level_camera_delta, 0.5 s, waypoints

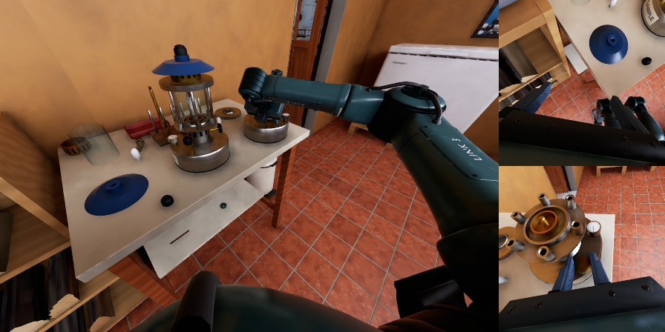R 76 254 561, 32 70 63, 90 0 -44, 29. L -436 198 110, 1 91 42, 100 0 -3, 110. Base. Camera 344, 0 64 77, 100 0 0

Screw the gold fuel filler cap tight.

R499501499500527500489 L500500500500500500500 B500500500
